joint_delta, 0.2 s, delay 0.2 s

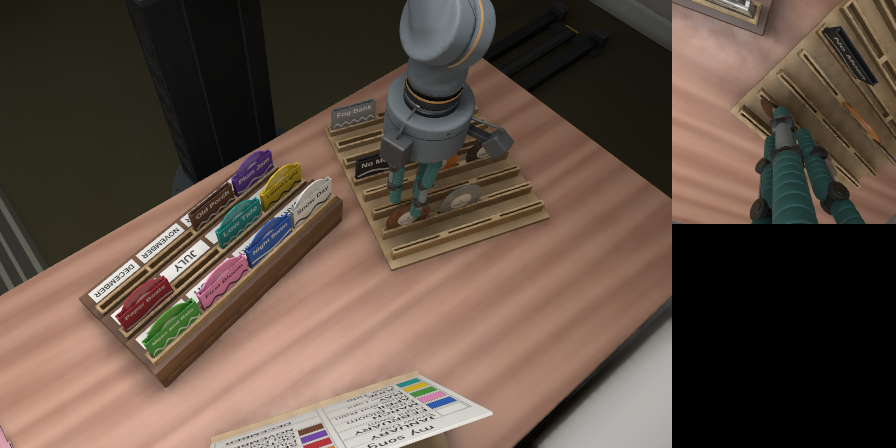R joints 0 5 55 97 -9 34 93, 608 -37 90, -2 0 -100, -95 30 2, 25. Torso joints 859. Base. Camera 922 -416 764, -43 33 -84, 61 79 0

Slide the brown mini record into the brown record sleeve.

R498502523499506470505500 B500500500
